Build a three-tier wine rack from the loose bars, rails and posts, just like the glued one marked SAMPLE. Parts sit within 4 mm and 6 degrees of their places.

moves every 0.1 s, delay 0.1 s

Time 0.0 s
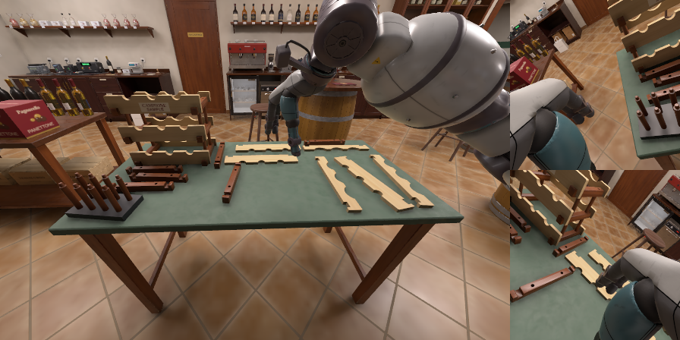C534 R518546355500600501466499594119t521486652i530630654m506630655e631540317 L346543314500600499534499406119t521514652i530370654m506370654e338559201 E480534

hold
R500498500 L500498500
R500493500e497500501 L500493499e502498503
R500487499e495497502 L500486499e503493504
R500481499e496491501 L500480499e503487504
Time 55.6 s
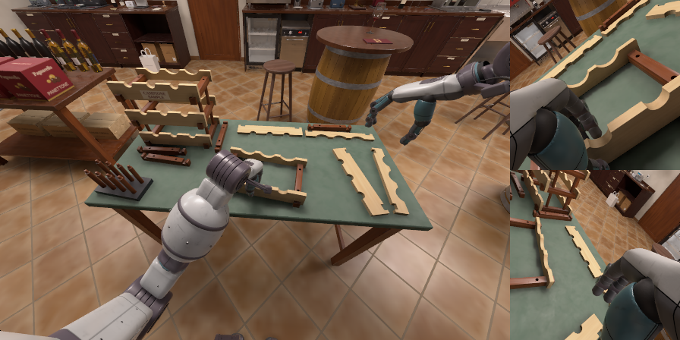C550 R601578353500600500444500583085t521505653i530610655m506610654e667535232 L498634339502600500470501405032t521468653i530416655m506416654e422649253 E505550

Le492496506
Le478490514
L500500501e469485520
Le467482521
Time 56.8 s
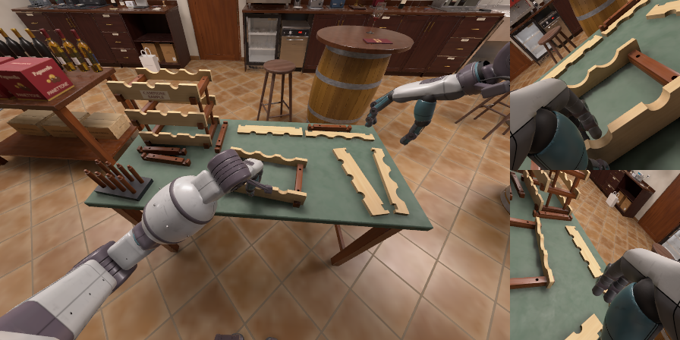C550 R601578353500600500444500583085t521505653i530610655m506610654e667535232 L498634339501600500470500405032t521468653i529416655m506416654e396633271 E505550

hold
hold
L500499500t500503500i500497500m500497500
Lt500504500i500496500m500496500
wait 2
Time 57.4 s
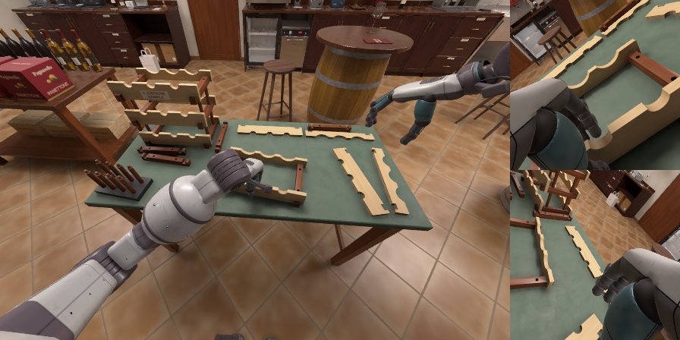C550 R601578353500600500444500583085t521505653i530610655m506610654e667535232 L498634339501600500470500405039t521472653i530412655m506412654e396633271 E505550

hold
L500498500
L500491500
L499482501
L491473505500502500500
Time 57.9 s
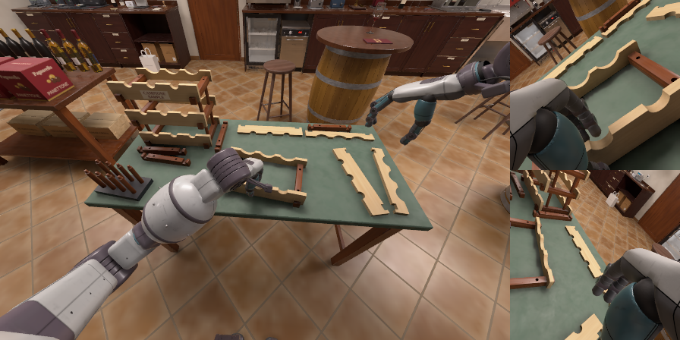C550 R601578353500600500444500583085t521505653i530610655m506610654e667535232 L498630339501600500470500405039t521472653i530412655m506412654e397632273 E505550

L480468509500504500500
L466472515500507500500
L455481518499508500500
L449488519499509500500e452474490
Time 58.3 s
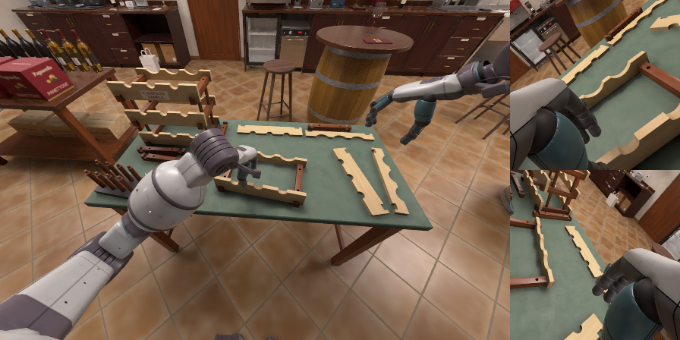C550 R601578353500600500444500583085t521505653i530610655m506610654e667535232 L488620344501600500463501407039t521472653i530412655m506412654e387624276 E505550

L447491517500510500500
L446492514500510500500
L446492512500510500500
L446491509500510500500
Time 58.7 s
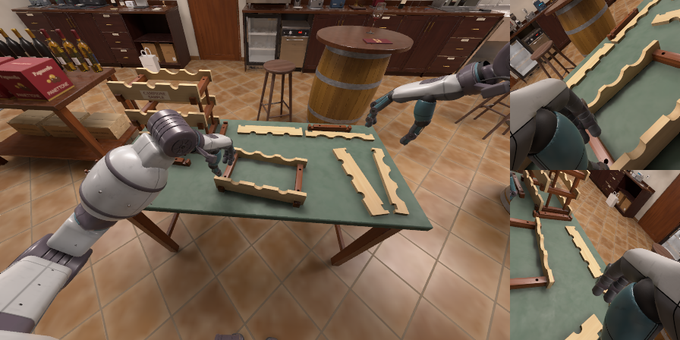C550 R601578353500600500444500583085t521505653i530610655m506610654e667535232 L466616351501600499449500414039t521472653i530412655m506412654e367613268 E505550

L446490507500510500500
L446489504500510500500
L445488502500510500500
L446488498500510500500e470471473
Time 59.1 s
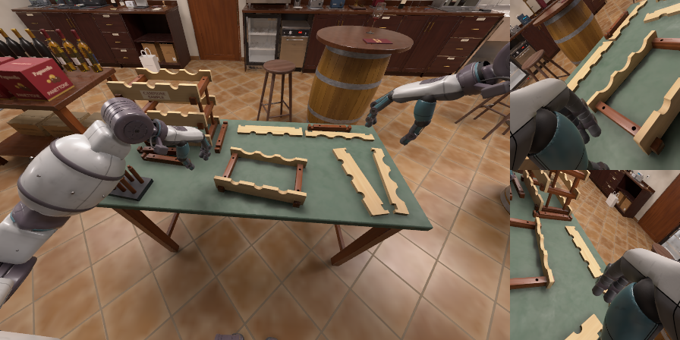C550 R601578353500600500444500583085t521505653i530610655m506610654e667535232 L440611353501600500435500424039t521472653i530412655m506412654e350599257 E505550

L446489495499510500500e473473472
L446489493499510500500e475472472
L446489491500510500500e478472472
L447490487499510501500e481476471
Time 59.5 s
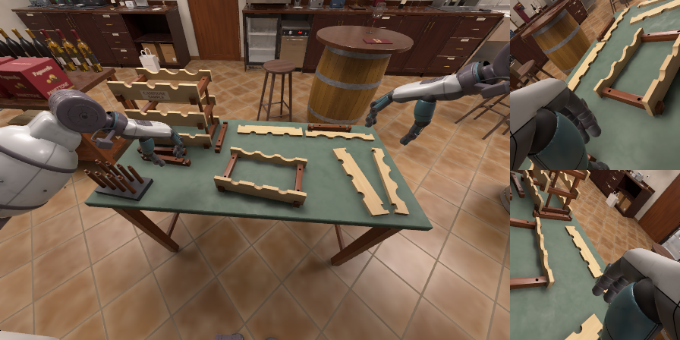C550 R601578353500600501444500583085t521505653i530610655m506610654e667535232 L419606351501600500426501433039t521472653i530412655m506412654e339588245 E505550

L447492485499510501500e486482473
L448495482499510501500e491490473
L449499480499510501500e495499474
L454505480499509501500
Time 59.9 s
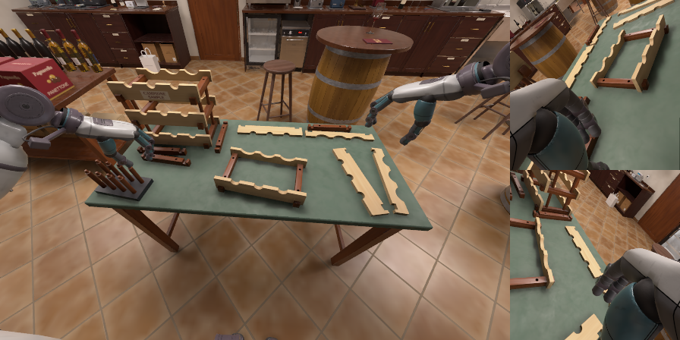C550 R601579353500600501444500583085t521505653i530610655m506610654e667535232 L397603345501600501416501445039t521472653i530412655m506412654e335584233 E505550

L461512482498507501500
L475517487498504501500
L488519493498502501500
L496513498
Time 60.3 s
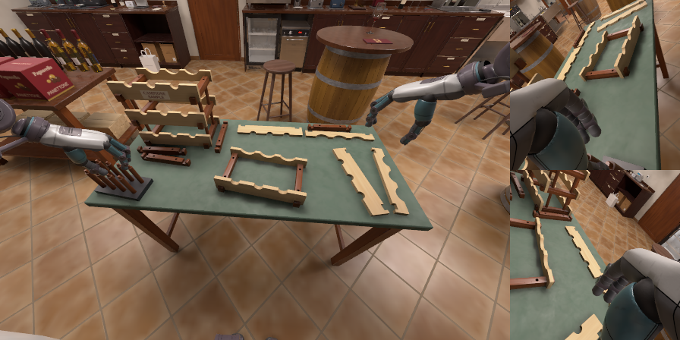C550 R601578353500600501444500583085t521505653i530610655m506610654e667535232 L383608339502600500412502453039t521472653i530412655m506412654e336588226 E505550

hold
hold
L500500499
L500501499t500496500i500502500m500501500
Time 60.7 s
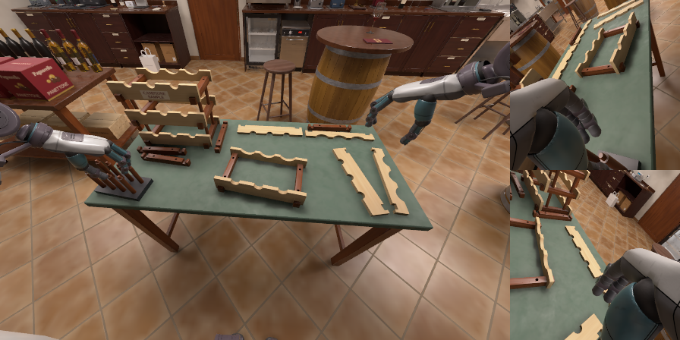C550 R601578353500600500444500583085t521505653i530610655m506610654e667535232 L382610338501600499411500454039t521472653i530412655m506412654e336588226 E505550

L500507500t500493500i500505500m500505500
L500513500500500501500
L500517500t500495500i500505500m500505500
L500517500t500496500i500505500m500505500
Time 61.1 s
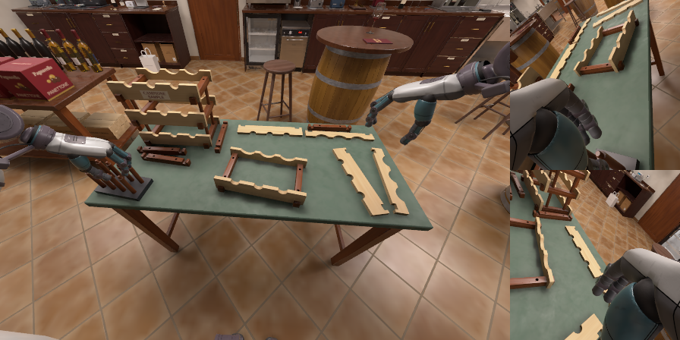C550 R601578353500600500444500583085t521505653i530610655m506610654e667535232 L382613338500600499411500454029t521466653i529417655m506417654e337590225 E505550

L500517500t500496500i500505500m500505500
L500515499t500496500i500505500m500505500
L500509499t500495500i500505500m500505500
Lt500495500i500505500m500505500
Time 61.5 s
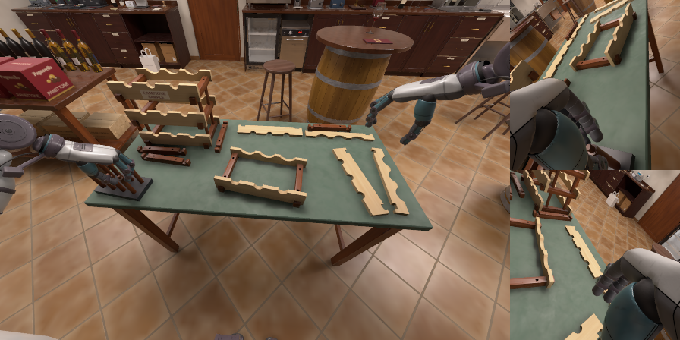C550 R601578353500600500444500583085t521505653i530610655m506610654e667535232 L382620338500600499411500454016t521460653i529424655m506424654e338592223 E505550

Lt500495500i500506500m500505500
Lt500495500i500506500m500505500
Lt500495500i500506500m500505500
Lt500498499i500502499m500501499
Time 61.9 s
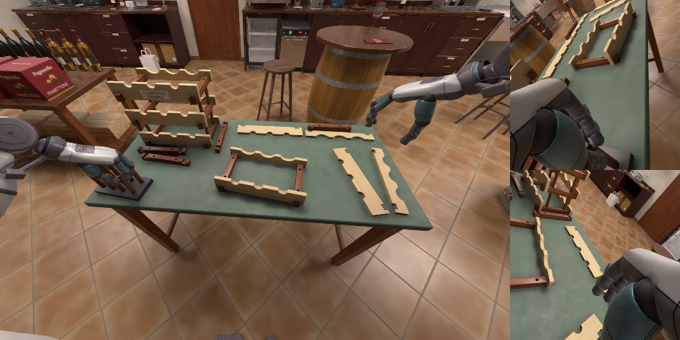C550 R601578353500600500444500583085t521505653i530610655m506610654e667535232 L382620338500600499411500454007t522456654i529430655m506428655e338592223 E505550

Lt500493497i500504498m500501498
Lt501488496i500506497m500503498
Lt501485495i500508497m500505498
Lt501491497i500505498m500504499
